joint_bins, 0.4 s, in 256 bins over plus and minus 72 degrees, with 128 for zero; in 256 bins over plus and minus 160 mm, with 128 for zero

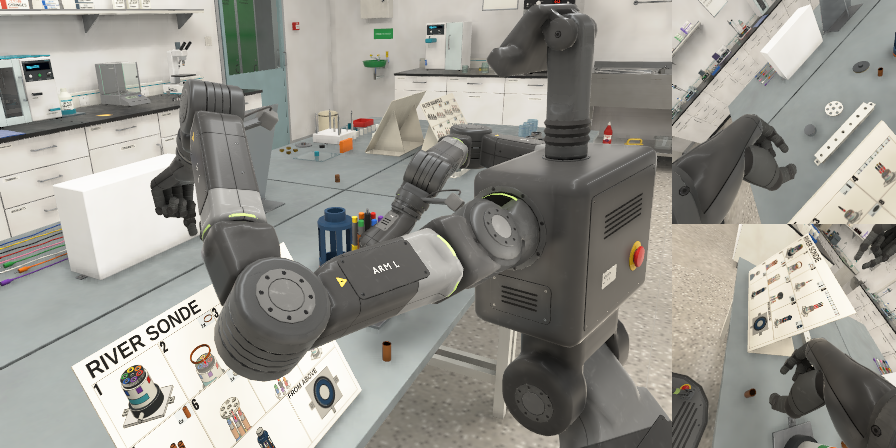R joints 95 10 -87 123 69 -63 43, 270 133 162, 0 0 -100, 26 97 0, 20, tips 15 21 125, 15 69 126, 6 44 74, -10 40 66, -22 39 60. L joints 142 89 -101 112 90 -90 22, 382 440 331, 0 0 -100, -100 0 0, 9, tips 15 -30 124, 15 -65 125, 6 -43 74, -10 -40 66, -22 -39 60. Torso joints 262. Base. Camera -345 830 626, 69 -64 -34, -69 -72 -3

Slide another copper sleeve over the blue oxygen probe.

112 128 112 126 102 135 132 42 128 128 128 128 128 128 128 128 128 128 128 129 128 128 127 128 128 128 128 128 128 128 25 128 128 128 128 128 128 128 128 128 128 128 128 128 128 128 128 128 128 128
